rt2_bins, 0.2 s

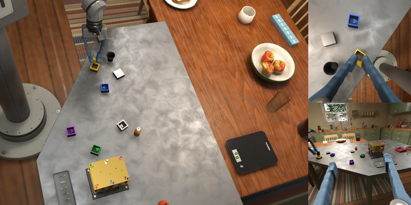R 455 -263 1031, 60 80 -7, 80 -59 11, 124. L 372 278 924, 29 -20 -93, -57 -82 0, 12. Camera 1018 -312 2192, -22 44 -87, 69 70 18

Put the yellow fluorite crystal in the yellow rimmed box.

0 128 128 128 128 128 128 0 135 124 118 128 128 128 238
